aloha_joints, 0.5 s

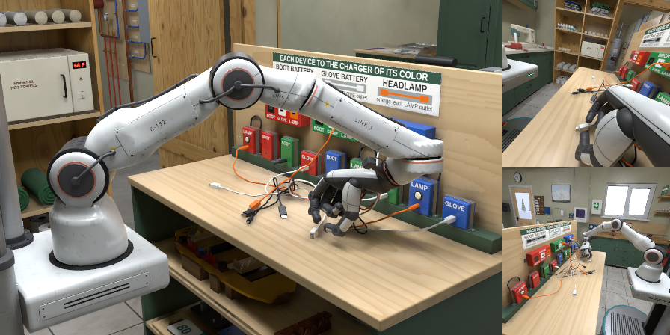R joints 32 55 64 -101 -130 115, 542 -176 28, -41 22 -89, 14 97 18, 9, tips 24 45 155, 25 89 157, 9 61 105, -14 57 94, -30 55 84. Torso joints 517. Base. Camera -312 -1111 570, 55 78 -30, 81 -58 -2
[0.555, 0.963, 1.124, -1.758, -2.266, 2.003, 0.07, 0.024, 0.045, 0.155, 0.025, 0.089, 0.157, 0.009, 0.061, 0.105, -0.014, 0.057, 0.094, -0.030, 0.055, 0.084, 0.517, 0.000, 0.000, 0.000]

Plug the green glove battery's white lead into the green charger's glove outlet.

[0.545, 1.007, 1.117, -1.750, -2.294, 1.972, 0.07, 0.024, 0.044, 0.155, 0.025, 0.089, 0.157, 0.009, 0.062, 0.106, -0.014, 0.057, 0.094, -0.030, 0.055, 0.084, 0.516, 0.000, 0.000, 0.000]
